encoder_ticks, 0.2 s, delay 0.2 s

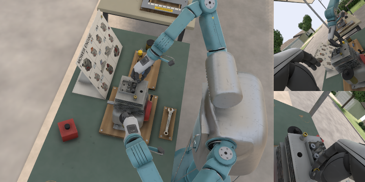R joints 166 41 -135 125 106 -39 36, 474 -132 1018, 0 0 -100, 81 58 0, 5, tips 15 36 125, 21 55 126, 3 57 126. L joints 105 65 -53 105 123 -73 -20, 479 212 1127, 13 -32 -94, -35 87 -34, 82, tips 15 2 125, 21 -96 126, 4 -96 125. Torso joints 186. Base. Camera 459 779 2169, 1 -59 -81, -99 -14 9
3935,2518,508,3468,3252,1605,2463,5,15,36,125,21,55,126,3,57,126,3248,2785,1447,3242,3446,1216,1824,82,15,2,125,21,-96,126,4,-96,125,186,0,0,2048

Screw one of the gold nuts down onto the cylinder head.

3877,2407,643,3486,3083,1287,3141,0,16,46,121,20,48,123,4,52,124,3248,2784,1447,3242,3445,1216,1825,82,15,2,125,21,-96,126,4,-96,125,186,0,0,2048
